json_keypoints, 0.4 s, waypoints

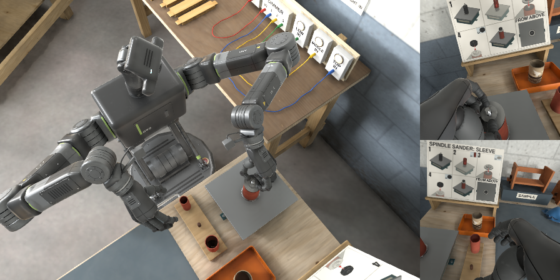R 455 -123 253, 12 48 -87, 97 -24 0, 74, tips 15 2 125, 21 91 126, 4 91 126, -13 92 121, -28 93 108. L 523 125 167, 11 -39 -91, -97 -24 -2, 13, tips 18 -28 106, 17 -66 108, 7 -45 63, -10 -43 56, -22 -42 51. Base. Camera 717 -112 1099, -38 21 -90, 57 82 -5
{"right": {"points": [440.3, -180.7, 357.1, 409.2, -111.6, 252.9, 500.3, -133.8, 253.2], "thumb": [14.9, 2.3, 124.6], "index": [20.8, 90.9, 125.6], "middle": [4.1, 91.2, 125.9], "ring": [-12.9, 91.7, 121.1], "little": [-27.8, 92.8, 107.9]}, "left": {"points": [510.0, 171.7, 276.2, 507.5, 120.8, 166.4, 539.2, 128.5, 166.9], "thumb": [17.6, -27.9, 106.2], "index": [17.2, -66.3, 108.1], "middle": [6.7, -44.8, 63.0], "ring": [-10.2, -42.9, 56.2], "little": [-22.0, -42.0, 51.0]}, "base": [0.0, 0.0, 0.000]}

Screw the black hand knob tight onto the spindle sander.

{"right": {"points": [440.2, -180.9, 357.0, 409.1, -111.7, 252.9, 500.4, -134.0, 253.2], "thumb": [14.9, 1.8, 124.6], "index": [20.7, 91.1, 125.6], "middle": [4.1, 91.4, 126.0], "ring": [-12.8, 91.9, 121.1], "little": [-27.7, 92.9, 108.2]}, "left": {"points": [509.8, 171.7, 274.0, 513.4, 122.3, 164.2, 532.8, 127.0, 164.6], "thumb": [17.6, -33.4, 104.2], "index": [17.7, -60.8, 106.1], "middle": [6.7, -44.8, 62.9], "ring": [-10.4, -43.2, 56.1], "little": [-21.4, -41.2, 51.3]}, "base": [0.2, -0.1, 0.000]}
